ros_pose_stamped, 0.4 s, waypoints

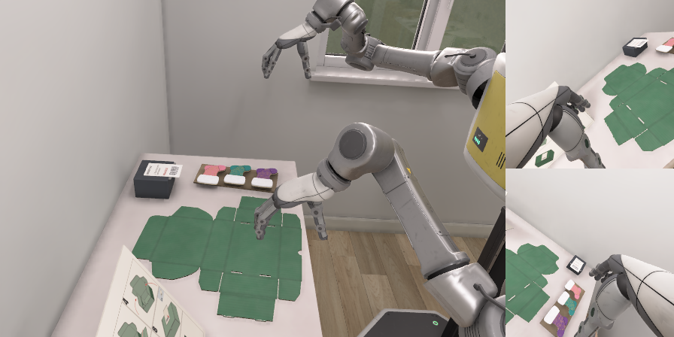R 610 -290 1214, 0 0 -100, 100 0 0, 104, tips 9 -10 133, 25 112 135, 7 113 135, -11 113 131. L 617 232 1069, -5 0 -100, -99 12 5, 104, tips 9 10 133, 25 -112 135, 6 -113 135, -11 -113 131. Base. Camera 721 858 1598, -2 -85 -53, -100 -1 6
right_pose: {position: {x: 0.6098, y: -0.2895, z: 1.2135}, orientation: {x: -0.707, y: -0.707, z: 0.001, w: 0.001}}
right_gripper: {position: 0.1037}
right_thumb: {thumb_x: 0.0088, thumb_y: -0.0099, thumb_z: 0.1331}
right_index: {index_x: 0.0249, index_y: 0.1122, index_z: 0.1349}
right_middle: {middle_x: 0.0065, middle_y: 0.1127, middle_z: 0.1353}
right_ring: {ring_x: -0.0114, ring_y: 0.1131, ring_z: 0.1314}
left_pose: {position: {x: 0.6169, y: 0.2322, z: 1.0690}, orientation: {x: 0.664, y: -0.747, z: -0.017, w: 0.020}}
left_gripper: {position: 0.1037}
left_thumb: {thumb_x: 0.0088, thumb_y: 0.0100, thumb_z: 0.1331}
left_index: {index_x: 0.0249, index_y: -0.1124, index_z: 0.1349}
left_middle: {middle_x: 0.0065, middle_y: -0.1126, middle_z: 0.1353}
left_ring: {ring_x: -0.0113, ring_y: -0.1132, ring_z: 0.1313}
base: {forward: 0.0000, left: 0.0000, turn_left: 0.000}

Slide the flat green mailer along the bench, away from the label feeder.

right_pose: {position: {x: 0.6091, y: -0.2895, z: 1.2140}, orientation: {x: -0.707, y: -0.707, z: 0.000, w: 0.000}}
left_pose: {position: {x: 0.6282, y: 0.2362, z: 1.0314}, orientation: {x: 0.648, y: -0.761, z: -0.027, w: 0.023}}
base: {forward: 0.0000, left: 0.0001, turn_left: 0.000}
